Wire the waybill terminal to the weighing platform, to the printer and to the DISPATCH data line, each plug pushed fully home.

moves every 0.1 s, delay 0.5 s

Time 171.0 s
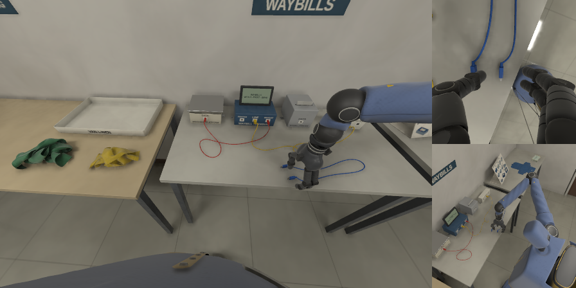C547 R588650333499600503518503402072t500452676i515547678m485547678e675522284

R498503503
R498502504500500500500t500499501
R498502505
R498502505498500499500t500497501
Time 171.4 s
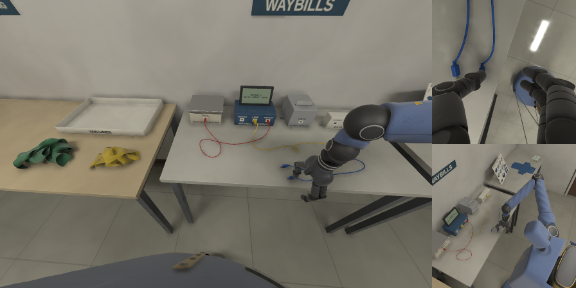C547 R590652325498600508519509402072t500452676i515547678m485547678e680525276

R498503505t500498501
R498503505497500499500
R498504504496500499500
R498502504495500499500
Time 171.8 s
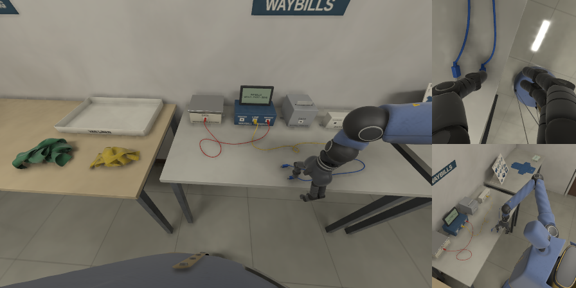C547 R590653326498599510519510402071t500453676i515547678m485547678e680526276

R498499504496500499500t500501500
R498498502500500500500
R499497500503500501500
R499492500503500501500
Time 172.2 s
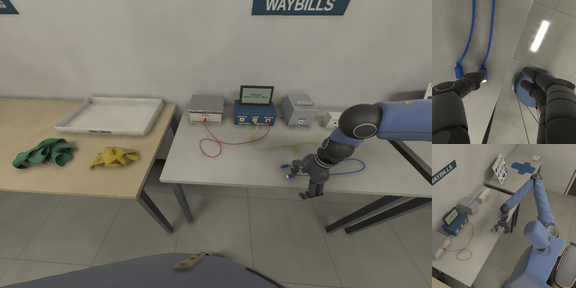C547 R590654328499600507519507402074t500450677i515547678m485547678e678525280

R498487503
R494488514498500499500
R491492524495500498500e483487527
R492495524494500499500
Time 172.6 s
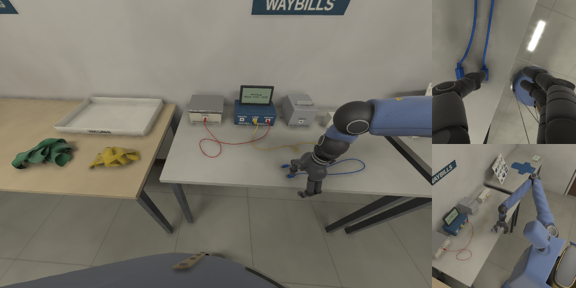C547 R589654329499600506519506402072t500452677i515547678m485547678e677525282

R494496517496500499500
R497497507
R499498501500500500500
hold
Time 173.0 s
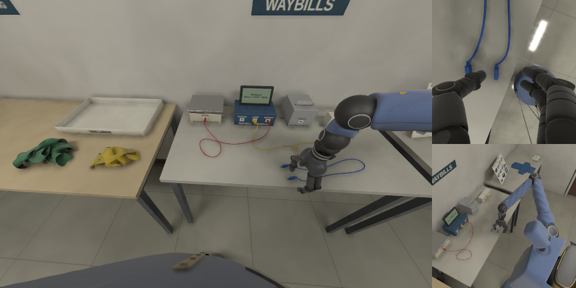C547 R587650335499600504519504402073t500452677i515547678m485547678e674521286

hold
hold
hold
R498499499
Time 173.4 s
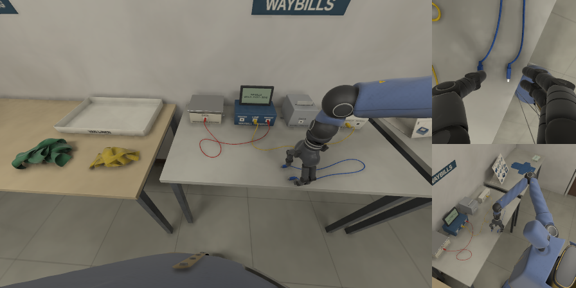C547 R587649340500600500519500402073t500452677i515547678m485547678e671520290

hold
R498499500
hold
hold
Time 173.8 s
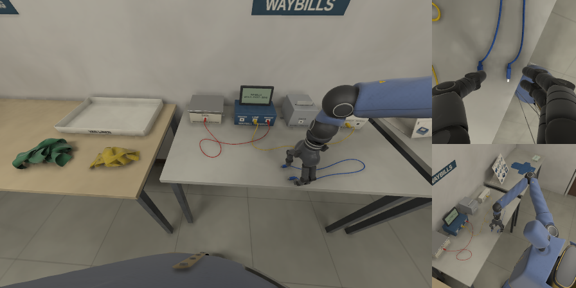C547 R586649340500600500519500402073t500452677i515547678m485547678e671520290

hold
R503499488502500500500
R507501475504499500500
R511502465505499501500
R512503463505499501500e527514456
R508508474e517512472
